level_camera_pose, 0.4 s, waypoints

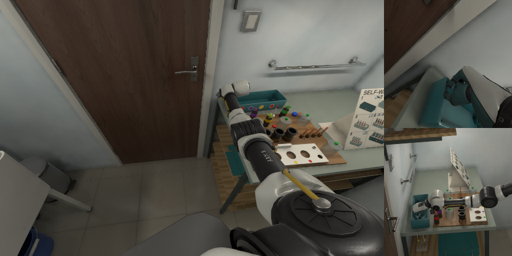R 258 555 755, 24 94 23, -13 -21 97, 0, tips 13 41 124, 16 54 125, 6 44 70, -10 40 62, -21 40 56. Base. Head -28 45. Camera 623, 2 74 67, 100 -2 0
R564639439524594523487479597000t500500500i500500500m500500500r500500500l500500500 B500500500 E500500

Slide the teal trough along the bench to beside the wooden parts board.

R564639439523595523487480597000t503499500i500499500m500500502l501500499
